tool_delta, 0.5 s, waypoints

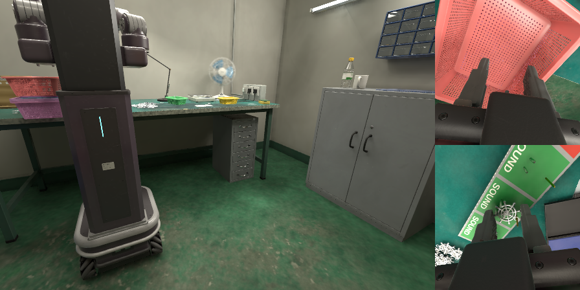R -756 175 1431, 1 100 -1, -94 1 33, 36. L -921 -51 1142, 0 100 0, 79 0 61, 50. Base. Camera 963, 1 32 95, 100 -2 0

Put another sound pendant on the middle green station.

R499501511500500500495 L500500500500500500500 B500500500
